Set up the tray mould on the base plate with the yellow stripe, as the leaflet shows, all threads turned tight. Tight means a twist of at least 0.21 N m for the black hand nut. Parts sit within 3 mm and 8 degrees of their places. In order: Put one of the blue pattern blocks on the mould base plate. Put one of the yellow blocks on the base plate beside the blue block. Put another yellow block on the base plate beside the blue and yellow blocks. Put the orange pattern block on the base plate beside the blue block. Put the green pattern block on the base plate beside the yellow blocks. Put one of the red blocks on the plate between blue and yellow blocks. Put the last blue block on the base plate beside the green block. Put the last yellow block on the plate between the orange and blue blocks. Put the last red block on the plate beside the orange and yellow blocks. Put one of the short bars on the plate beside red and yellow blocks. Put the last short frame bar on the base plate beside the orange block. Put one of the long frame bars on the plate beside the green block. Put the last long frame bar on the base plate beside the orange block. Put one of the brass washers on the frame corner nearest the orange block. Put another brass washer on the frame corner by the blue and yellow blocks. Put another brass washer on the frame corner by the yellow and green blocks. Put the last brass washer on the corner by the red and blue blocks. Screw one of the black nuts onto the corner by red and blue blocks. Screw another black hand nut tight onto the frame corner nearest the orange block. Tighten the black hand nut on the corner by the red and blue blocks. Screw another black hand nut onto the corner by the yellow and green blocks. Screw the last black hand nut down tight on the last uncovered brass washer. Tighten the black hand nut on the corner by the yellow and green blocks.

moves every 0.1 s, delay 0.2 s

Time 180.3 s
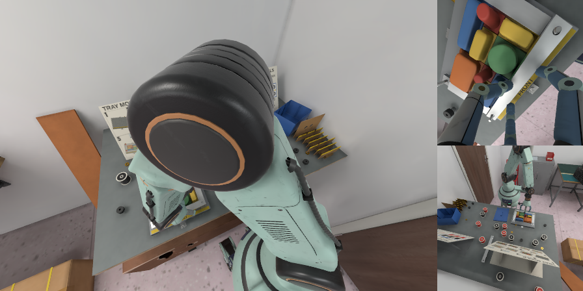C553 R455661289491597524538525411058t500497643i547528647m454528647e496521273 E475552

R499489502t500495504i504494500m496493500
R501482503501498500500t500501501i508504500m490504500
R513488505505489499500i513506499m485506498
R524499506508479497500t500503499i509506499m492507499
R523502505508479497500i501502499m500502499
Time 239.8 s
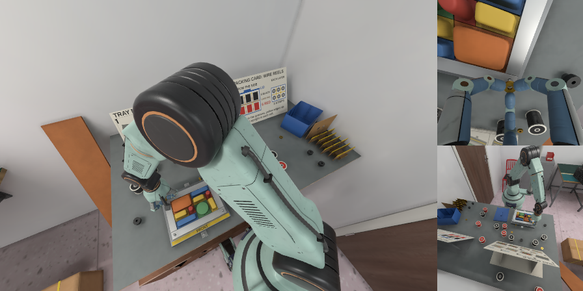C553 R438661302500600500402500481016t500483632i514507632m487508632e489530284 E475552

R500505500
R500505500
R500505500
R500505500
hold
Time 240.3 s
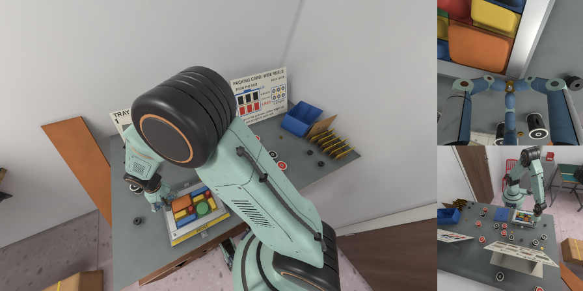C553 R438664302501600500402500481016t500483632i514507632m487508632e488532285 E475552

hold
Rm502498498
hold
hold
Rt500501499i498499499m501499499
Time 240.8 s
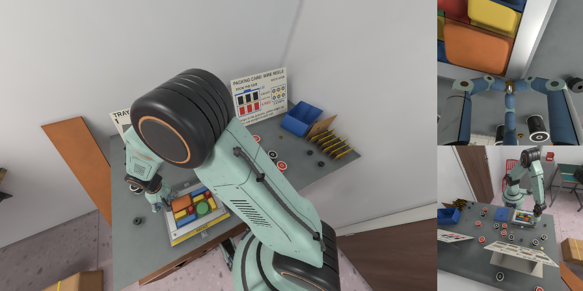C553 R438665302500600500402500481016t500483632i514507632m487507632e487533285 E475552

Rt500501500i501500500m501500500
Rt500498500i502501500m498501500
Rt500495500i504502500m496503500
Ri504503500m495503500
hold
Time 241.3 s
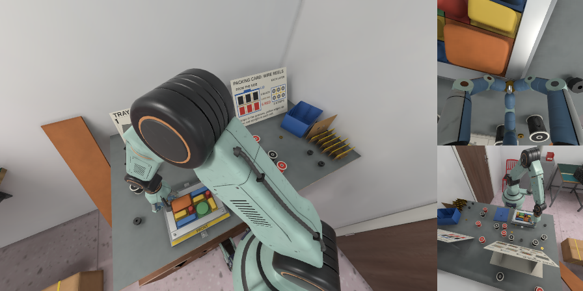C553 R438665302500600500402500481017t500483632i514507632m486507632e487533285 E475552

Ri502502501m498502501
Rm499501501
hold
hold
R500490500t500498500i503502500m497501500
R503481502500501500500
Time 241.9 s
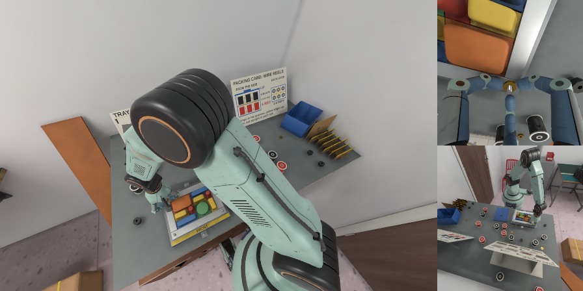C553 R438665302500600500402500481027t500478632i519510633m481511633e487532285 E475552

R518480511500506500500m498501500
R535486522500512500500
R545491529500514500500
R551494531500513499500
R553495532500513499500
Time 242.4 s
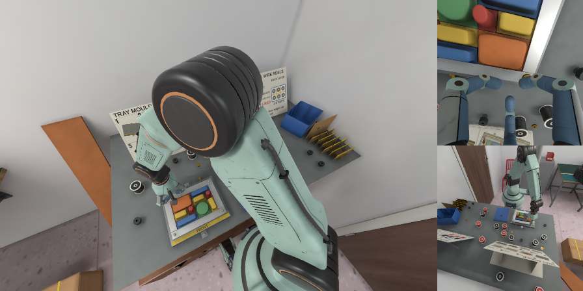C553 R448657308500600500400500493033t500476632i521512633m479512633e495526285 E475552

R552496532500512499500
R552497533500511499500
R552498533500510499500
R552499532500510499500
R552498533501510499500
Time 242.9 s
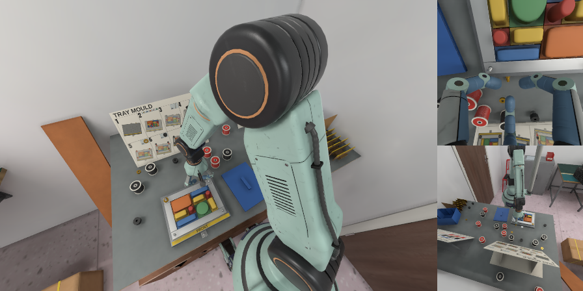C553 R477655326500600499401500516033t500476632i521512633m479512633e511521291 E475552

R552499533501510499500
R552500533500510499500
R552500533500510499500
R553500533501510499500
R551500533501510499500
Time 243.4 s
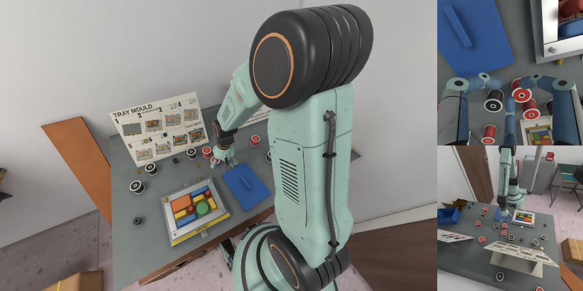C553 R506654343500600499406500535033t500476632i521512633m479512633e524520297 E475552

R551501533501509499500
R552502534500509499500
R553502534500510499500
R552502534501510499500
R551503533501510499500
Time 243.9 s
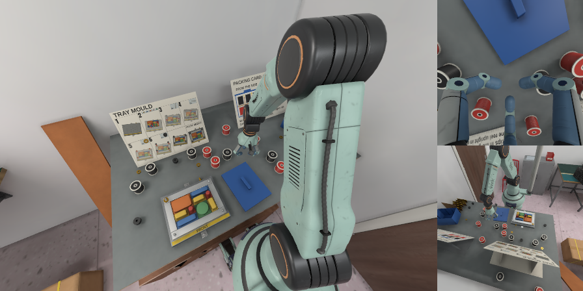C553 R535654361499600499414500551033t500476632i521512633m479512633e535523306 E475552

R551503533500510499500
R553504534500511499500
R551505533501511499500
R552506533501511499500
R552507533501512499500
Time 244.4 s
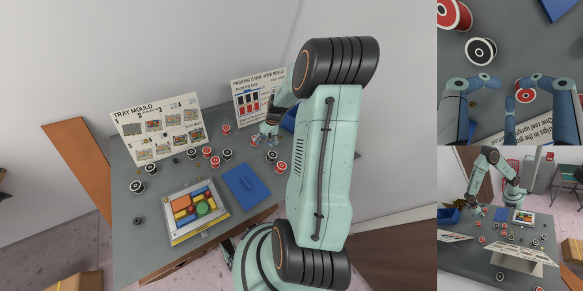C553 R564656378499600499426500567033t500476632i521512633m479512633e548532317 E475552

R550509532501512499500
R547512531500513499500
R541514527500513499500
R529515519501510499500
R517514511501507499500
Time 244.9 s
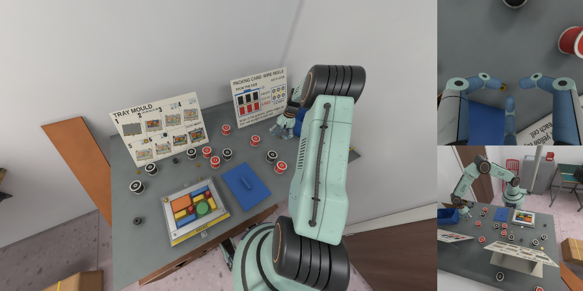C553 R591661395500600499444501583033t500476632i521512633m479512633e563548328 E475552

R507509505501504500500
hold
hold
hold
hold
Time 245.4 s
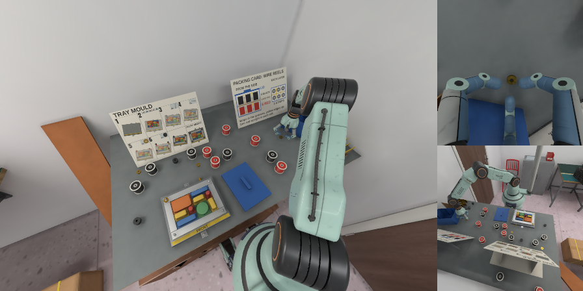C553 R598666399500600499452500587033t500476632i521512633m479512633e569557332 E475552

R500502502500492499500
R500504503501485499500
R500504504501483500500
R500505504500484500500
R500511502500490500500
